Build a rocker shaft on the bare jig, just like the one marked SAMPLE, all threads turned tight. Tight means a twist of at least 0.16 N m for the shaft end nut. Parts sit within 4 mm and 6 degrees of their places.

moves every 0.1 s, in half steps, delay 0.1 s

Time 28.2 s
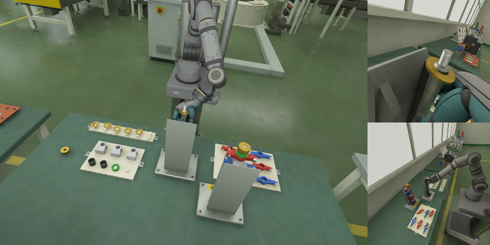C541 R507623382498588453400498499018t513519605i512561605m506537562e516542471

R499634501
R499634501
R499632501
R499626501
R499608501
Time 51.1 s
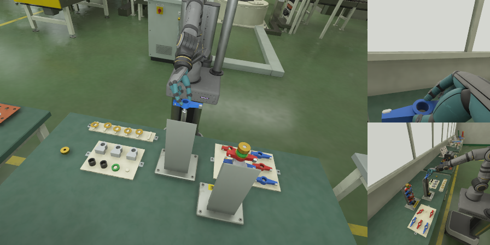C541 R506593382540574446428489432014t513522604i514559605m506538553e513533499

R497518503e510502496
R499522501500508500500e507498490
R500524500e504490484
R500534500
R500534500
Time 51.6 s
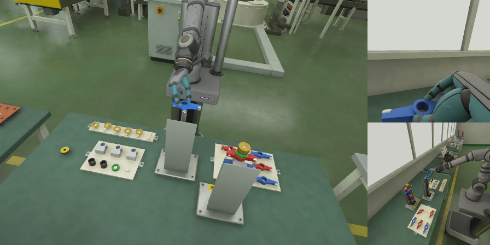C541 R506596382537574444425489435014t513522604i514559605m506538553e514533498

R500530500
R500530500500498500500
R499532499
R497544497497494500500
R496556499497490500500
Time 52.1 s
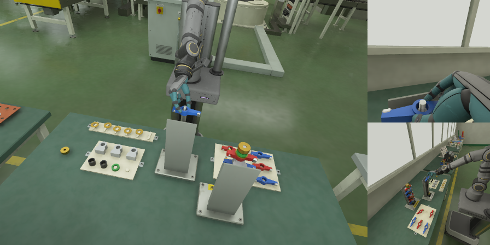C541 R506602383538575445425490435014t514522605i514559605m506538553e513534495

R497580497499490499500
R499604499i501485496
R500626497e467528416
R499640499t502518494i501487496e466538400
R499648499e465550392
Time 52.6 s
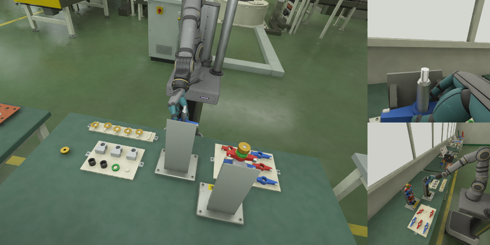C541 R506617382540574446428489431015t514521605i513558605m506538553e509536486

R494656500t501516495i502488496
R494656497t500513497i502488497
R496652499t500514497
R496636499t501516496i501486496
R496616499t503517495
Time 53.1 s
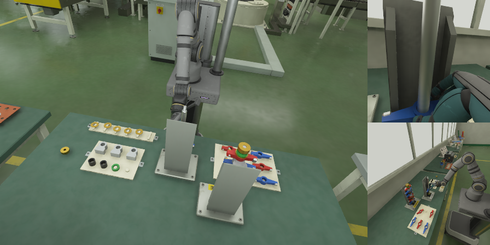C541 R507645382540574446428488431015t512521605i514558605m506538553e502547465

R496582499t503516495i501487496
Rt503515496i501489497
R496522499t503514496
Ri502489497
hold
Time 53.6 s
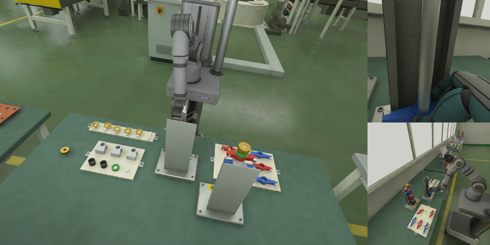C541 R507661383540574446428489431015t513521604i512558605m506538553e499558455

Rt501515496i502487496
Rt501517496i502485496
Rt500508498i500493498
Rt500499500i499500500
Ri500501500
Rt500498500i500502500
Rt500498500i500502500
Rt500497500i500503500
Rt500498500i500503500
Ri500503500
Ri500504500
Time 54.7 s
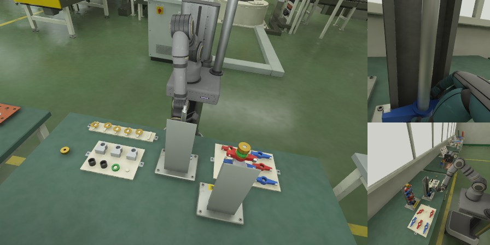C541 R507661383540574446428489431020t514517604i513561606m506538553e499558455

Ri500504499
R491488497
R489470500i499504499
R469460512
R444458532
R426472542501508499500i500505500
R417488543503524497500
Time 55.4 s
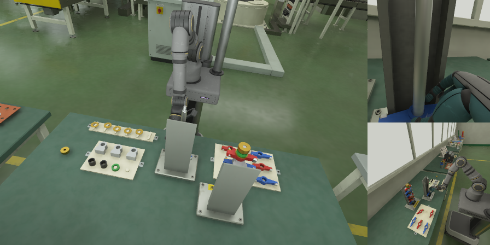C541 R504657385540574446428489431020t514517604i513561604m506538553e498555458

R420500537504538496500t500499500i500500501m500499503
R421508530504548496500t499499500i500497501m500499506
R421512527504552496500m500498506
R420514526504554496500i500498500m500500505
R421516524504554496500m500500504
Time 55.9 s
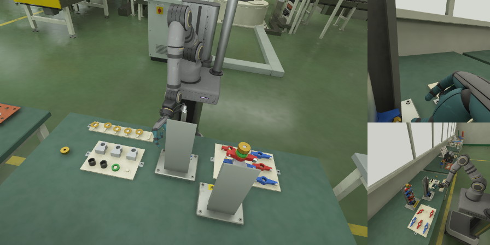C541 R489656391529574440415492449021t513517604i513563606m506536558e496552461

R421516524504556496500
R421516524504556496500
R421516524504556496500
R424516524504554496500
R425516523504552496500
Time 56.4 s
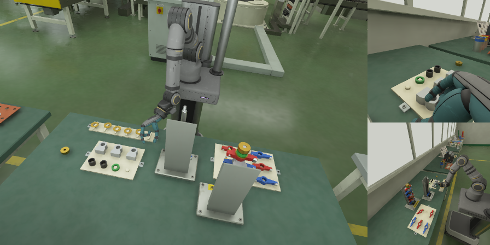C541 R473659396509575435402496482021t513516604i513563605m506536562e496554460

R432512518503548497500
R444510515504540499500
R462506511503528500500
R477504506
hold
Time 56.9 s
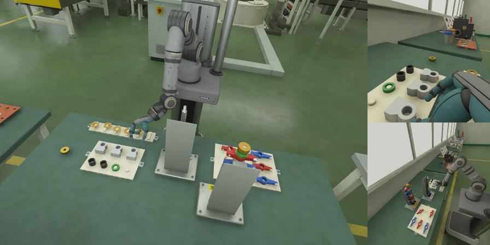C541 R461662399492576436401498510021t513516604i513563605m506536562e496556457

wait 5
R500500500
R501500501
hold
hold
R500500500
hold
hold
R495508479t500496500i500503500
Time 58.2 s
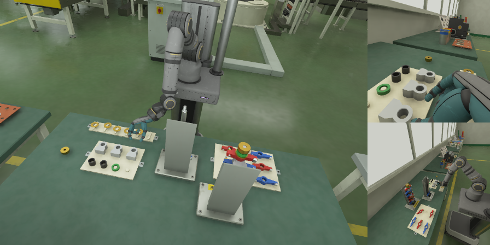C541 R459662400489577437401498515021t513516604i513563605m506536562e497556457

R492516456i500504500
R489528437499500499500
R487536432t500498500
R491544446
R492548465
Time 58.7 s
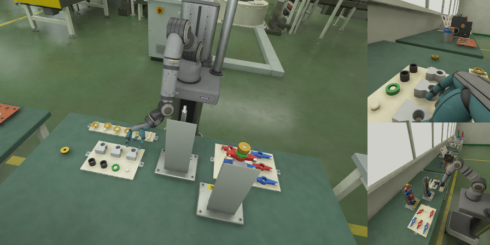C541 R458666393489577437401498515026t513513604i513566605m506536562e496561453

R497538483
hold
hold
hold
hold
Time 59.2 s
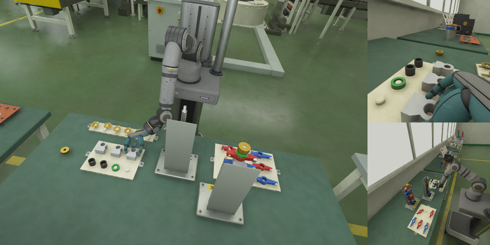C541 R457672388490576436401499515027t513512604i513566605m506536562e495568449

Rt500503500i500497500
Rt500509500i500492500
Rt500503500i500498500
Rt500507499i500494499m500500499
Rt500499500i500496500m500500501
Ri500495500
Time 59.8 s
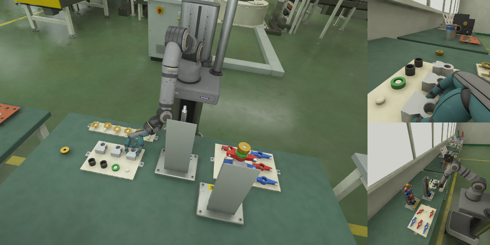C541 R457672388490577436401499515019t513518604i513561605m506536562e495568449

Rt500501500i501500500
Rt500506499i500496499m500500499
R500496500m500500497
R500480500t500506499i500495499
R503458500m500500497
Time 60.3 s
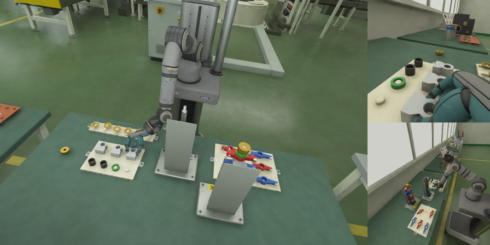C541 R457672388490577436401499515016t513519604i513558605m506536561e495568449

R516430498t501506499i501495499m500500497
R528408497i501494499
R544386498t501507499i501493499m500500497
R555370498t501508498i501492498
R564360497t501509498i501491498m500500497
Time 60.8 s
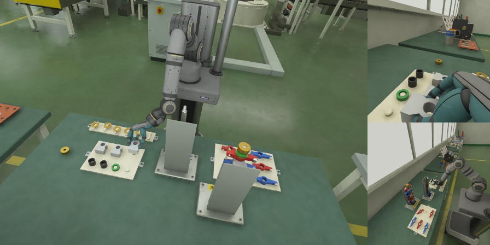C541 R461657388489576436401498515015t513520604i513558605m506536557e499558454

R566356497t501510498i502490497
R566354497t501511498i502489497
R566352497m500501498
R569352497
R569352497t501512497
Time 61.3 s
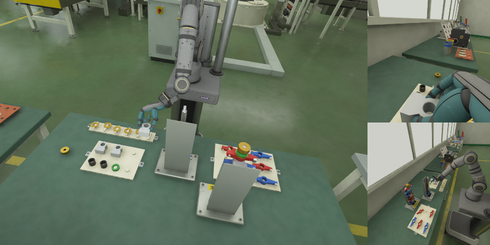C541 R472633387489576436401498515014t512520604i513557605m506537554e507543470

R568352496
R568354496
R572354494
R575360492
R590388479
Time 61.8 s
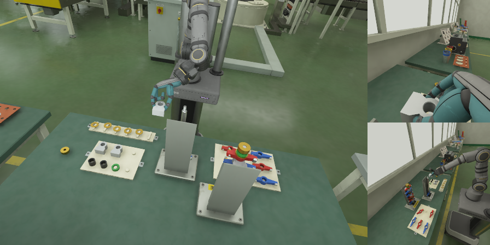C541 R487602387489576436401498515015t512520604i513557605m506537553e513536485

R603422466
R598466459
R584498459
R555510472
hold
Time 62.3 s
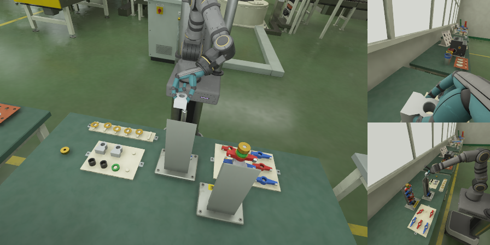C541 R504591381489577437401498515015t512520604i513557605m506537553e515537482

hold
hold
hold
R499500499t503511497
hold
R499506501497504500500
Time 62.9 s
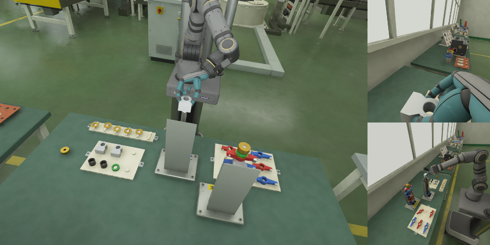C541 R507592379489577437401498515015t512520604i513557605m506537553e516538480

R497512503496506499500
R499524504493508499500
R497532503
R499542501496504499500
R499550501
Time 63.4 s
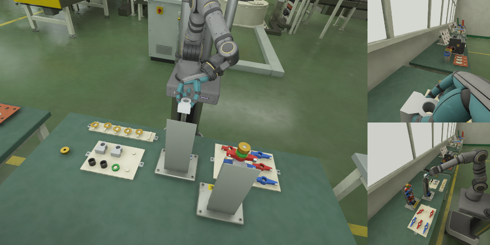C541 R507595380488575435402499518015t514520604i513557605m506537553e516538479

R497560500
R497574500t500511498
R499596501
R500616500
R500632500
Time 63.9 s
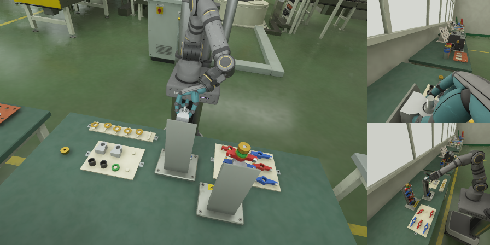C541 R507605380487574434402500519015t513520604i513557605m506537553e516540474

R500640500
R499642501
R499644501
R499642501
R499636501
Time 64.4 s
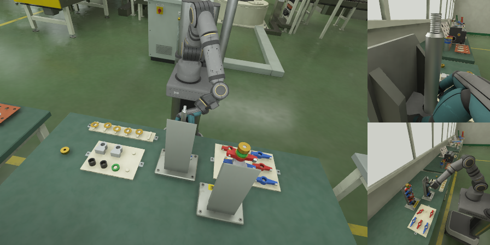C541 R507633380487574434402500519015t512520604i513557605m506537553e517548462

R499616501e505566441
R499592501
R500558500
R499532501
Rt502510498i500491498
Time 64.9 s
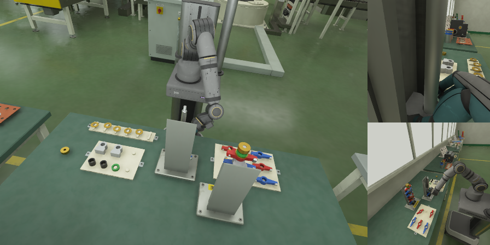C541 R507654380487574434402500519015t512520604i513557605m506537553e519560451

Rt503512497i501490497
hold
Rt502511497
Rt501508498i501492498
Rt500503500i500497500
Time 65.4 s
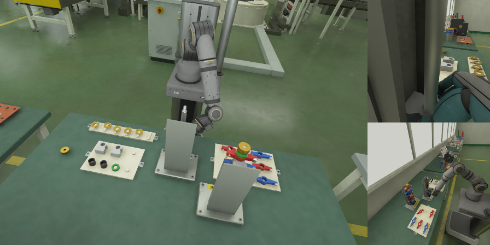C541 R507656380487574434402500519015t513520604i513557605m506537553e519561451

Rt500499500i500501500
Rt500499500i500501500
Rt500498500i500502500
Rt500498500i500502500
Rt500494500i500506500m500500501
Rt500494500m500499505
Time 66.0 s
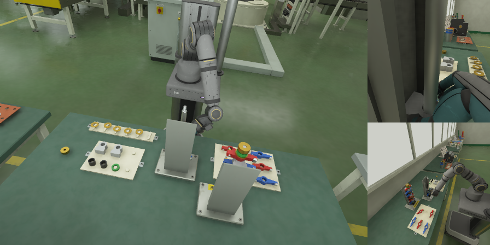C541 R507656380487574434402500519019t513518604i513560605m506537553e519561451

Ri500505500
Rm500500505
Rm499500505
hold
R500498503m500500503
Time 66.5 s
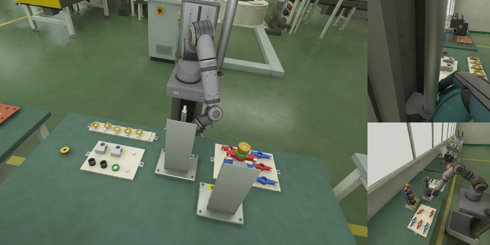C541 R507656380487574434402500519027t513512604i513566605m505537560e519561451

R503496520m500500502
R508492541
R518490565500498500500
R531488580501492501500
R554496577504480504500
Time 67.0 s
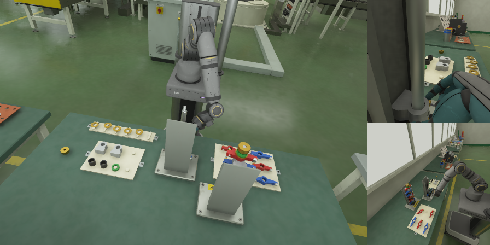C541 R508655386488574434402500518027t513512604i513566605m505536562e519558452

R572504564506468508500
R589512549507458510500
R597516541507452510500
R601518536507450510500
R604518536509450511500
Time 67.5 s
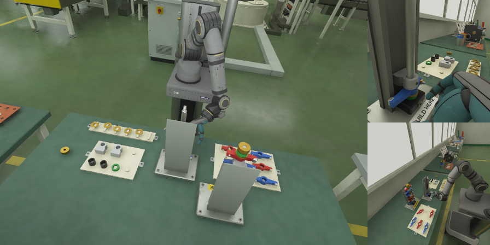C541 R523656397499576435400495495027t513512604i513566605m505536562e524554457

R604520536509450511500
R605518535509450511500
R604518533507450510500
R604518533507450510500
R601518533507452510500
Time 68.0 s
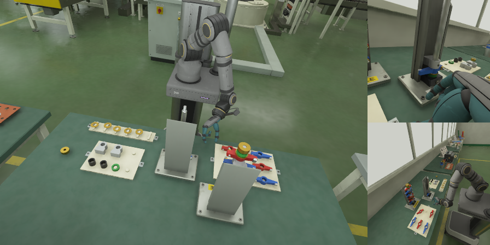C541 R544660404513580441408488463027t513512604i513566605m505536562e532556457

R597516532509452508500
R584514528507460507500
R565510521506468506500
R541506515504480504500
R521502507501488501500
